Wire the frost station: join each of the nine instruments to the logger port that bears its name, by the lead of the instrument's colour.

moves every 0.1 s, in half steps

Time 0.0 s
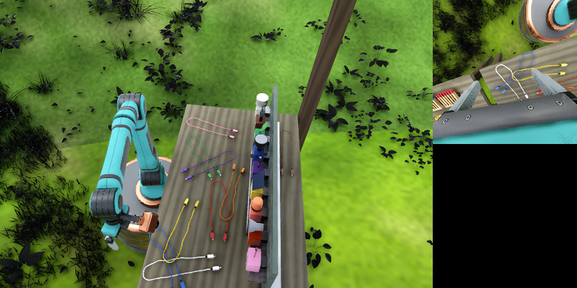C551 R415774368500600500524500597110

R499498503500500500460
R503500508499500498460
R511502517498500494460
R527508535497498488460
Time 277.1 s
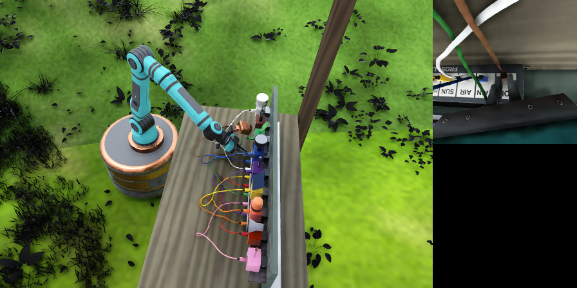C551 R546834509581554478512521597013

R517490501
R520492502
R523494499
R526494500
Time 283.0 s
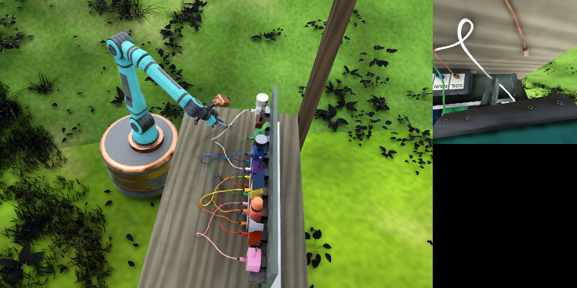C551 R515820553571568517471506596028

R536528605517466489500
R528540574516476488500
R517546546513484487500
R510540522510492489500
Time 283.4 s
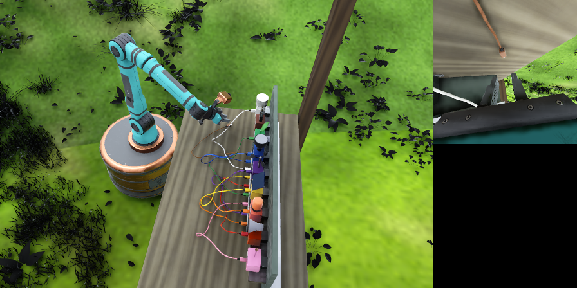C551 R521826568571561534456500590028

R504530510506496491500
hold
hold
R498500501
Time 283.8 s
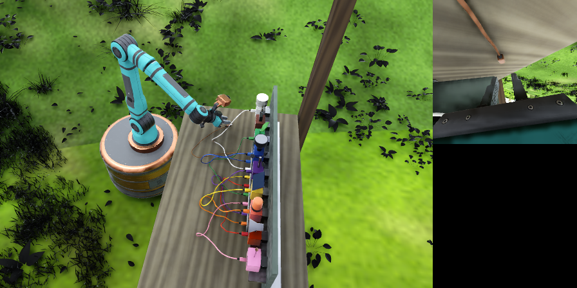C551 R521831569573558537455500589028

hold
hold
R499504503500504500500
R501512502500508500500
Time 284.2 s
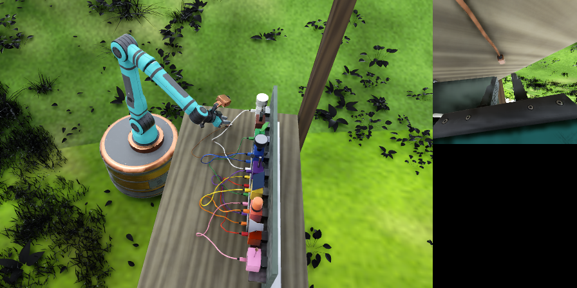C551 R521831569573558537455500589028

R502528503499512498500
R504538502499514498500
R502544503499512498500
R501540502500510500500
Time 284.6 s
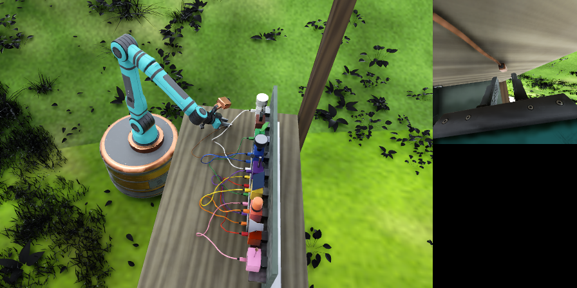C551 R522837569576557531462500592028

R500530500
R498520501
R498510501
hold
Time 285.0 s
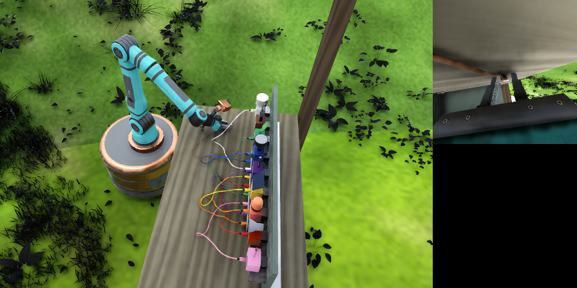C551 R522842569576557530464500593028

hold
hold
R498498501500500500472
hold
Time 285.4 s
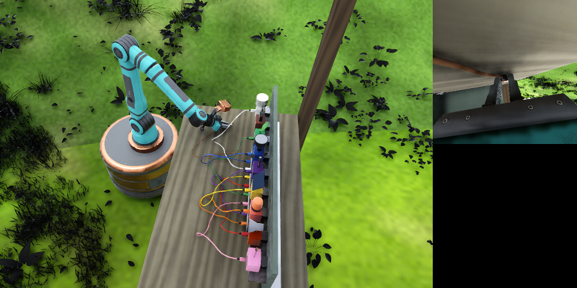C551 R522842569576557530464500593013

hold
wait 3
R498490501
R497478499498502501500
R495454496498506504500
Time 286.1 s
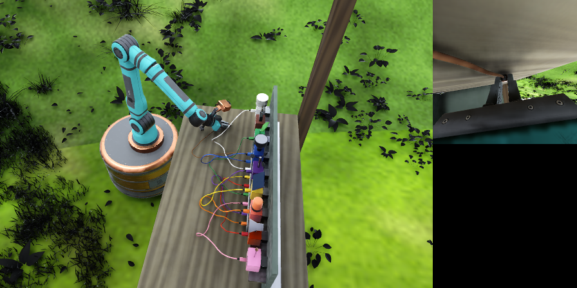C551 R522841569576557529464500593013

R491430489497514507500
R487406480496524512500
R486390466495532515500
R496386446495536515500
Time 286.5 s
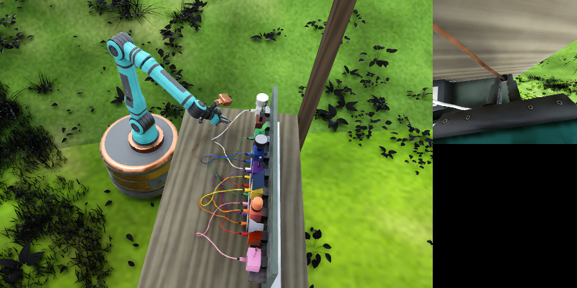C551 R520827566575563519475499597013

R508392426496538509500
R525402406499538506500
R539412397498538501500
R554426399500534496500
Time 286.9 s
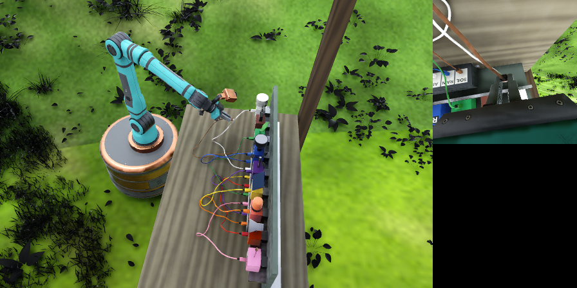C551 R524809551574567502498500600013

R565440411498528489500
R578460433498520485500
R585476455497512481500
R584492475498506482500
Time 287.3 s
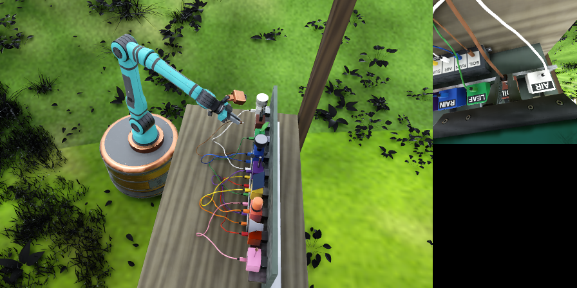C551 R537801538578562491512500599013

R571498488498502485500
R549498495
R531498500498500494500
hold
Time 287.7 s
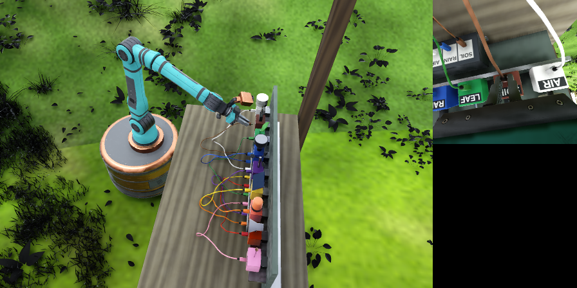C551 R547802536582556489513500599013

hold
R499498503500500500500
R498498501
hold
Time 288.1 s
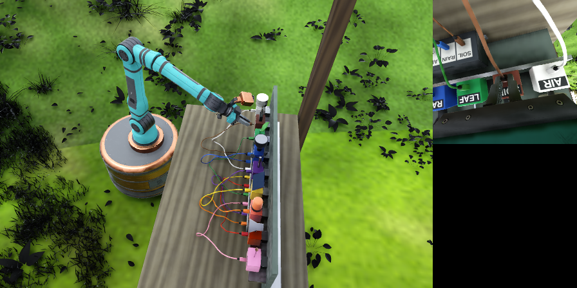C551 R548802536582556489513500599013

R500496500
R503496501
R507496500
R510498501
R512498500
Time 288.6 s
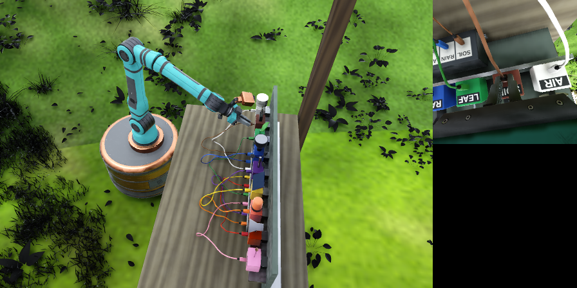C551 R549801535582556489513500599013

R512498500
R513496499
R516496499500500500500
R519498497
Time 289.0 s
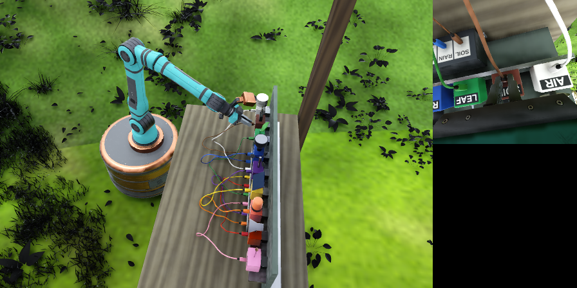C551 R550801535582557490512500599013

R519498497
R522498498
R522498498
R498498501500500500500
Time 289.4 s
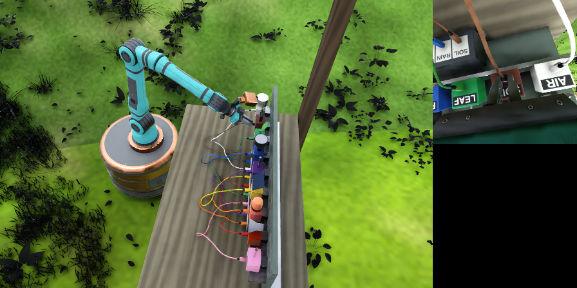C551 R552801535581557490512500599013

R498498501499500498500
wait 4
R498496501
hold
hold
hold
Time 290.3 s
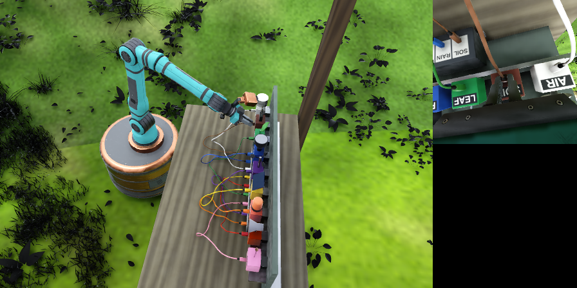C551 R552801535582557490512500599013

R498496501500500500515
hold
hold
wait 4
R495496503
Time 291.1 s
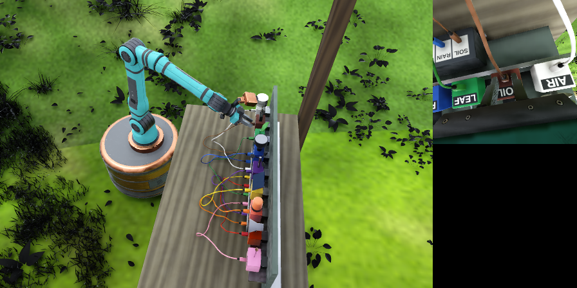C551 R552801535582557490512500599028

R492492503499500498500
R483484504
R472476504500502500500
R452472507500502504500
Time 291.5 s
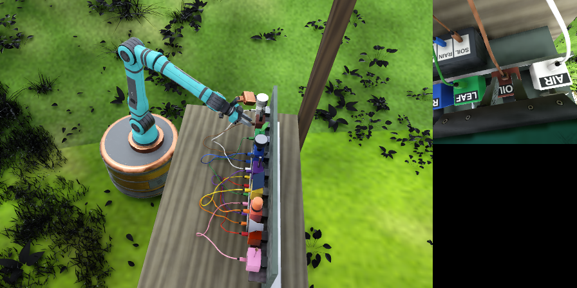C551 R549799535582557490512500599028

R433470510502500511500
R415472512501500516500
R402472513501500521500
R391468515503500524500
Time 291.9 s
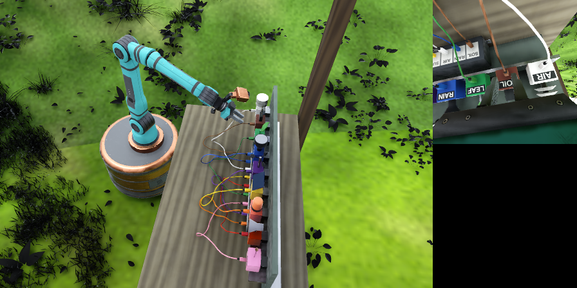C551 R536795537577563490513500599028

R387462515503500524500
R382452516503500524500
R382446516502500525500
R385444514502500525500
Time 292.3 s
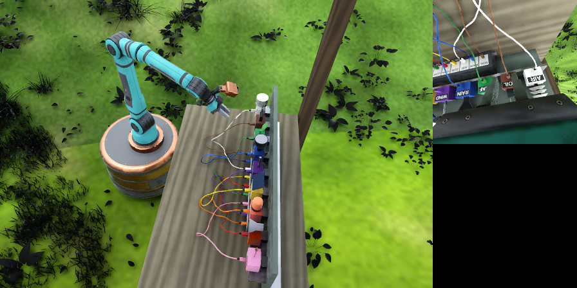C551 R516788540567573491513500599028

R397448513502500522500
R419458511502500518500
R443470508501500513500
R468482506
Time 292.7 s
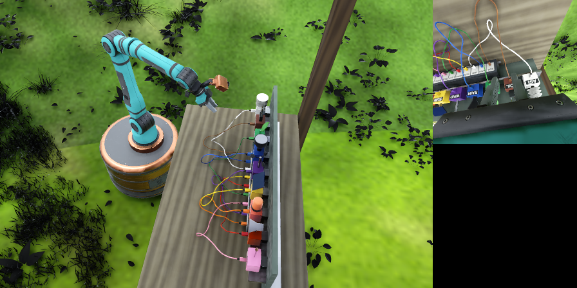C551 R501780542559581492513500599028

hold
hold
hold
hold
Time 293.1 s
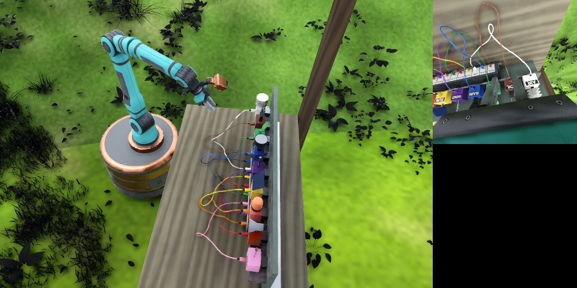C551 R499779542557581492513500599028

hold
hold
hold
hold
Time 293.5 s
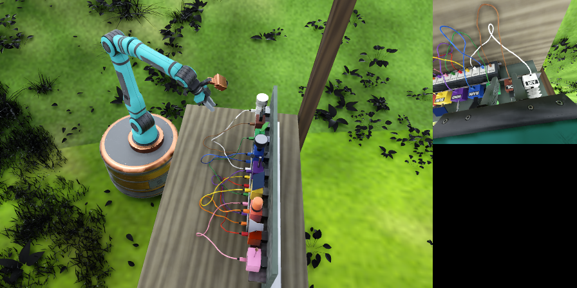C551 R499779542557581492513500599028

hold
hold
hold
hold
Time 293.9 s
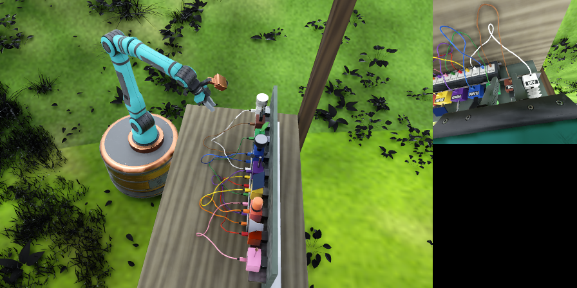C551 R499779542557581492513500599028

done
